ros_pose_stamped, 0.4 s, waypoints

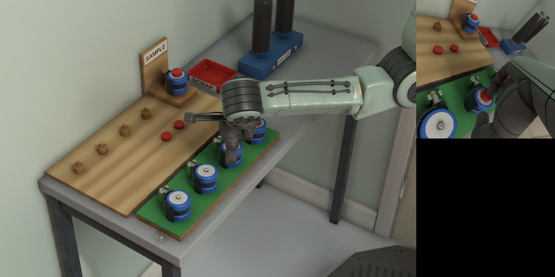R 484 109 76, 0 -1 -100, 21 -98 1, 21, tips 22 28 129, 23 84 130, 8 52 89, -13 48 79. Base. Camera 195 1219 1071, 23 -73 -64, -96 -29 0
pose: {position: {x: 0.4840, y: 0.1094, z: 0.0757}, orientation: {x: 0.994, y: 0.105, z: 0.001, w: 0.003}}
gripper: {position: 0.0209}
thumb: {thumb_x: 0.0220, thumb_y: 0.0280, thumb_z: 0.1288}
index: {index_x: 0.0226, index_y: 0.0840, index_z: 0.1301}
middle: {middle_x: 0.0079, middle_y: 0.0520, middle_z: 0.0886}
ring: {ring_x: -0.0133, ring_y: 0.0484, ring_z: 0.0786}
base: {forward: 0.0000, left: 0.0000, turn_left: 0.000}

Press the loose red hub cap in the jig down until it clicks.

pose: {position: {x: 0.4808, y: 0.1097, z: 0.0561}, orientation: {x: 0.994, y: 0.105, z: 0.001, w: 0.001}}
gripper: {position: 0.0204}
thumb: {thumb_x: 0.0223, thumb_y: 0.0288, thumb_z: 0.1288}
index: {index_x: 0.0227, index_y: 0.0848, index_z: 0.1301}
middle: {middle_x: 0.0079, middle_y: 0.0520, middle_z: 0.0890}
ring: {ring_x: -0.0133, ring_y: 0.0484, ring_z: 0.0798}
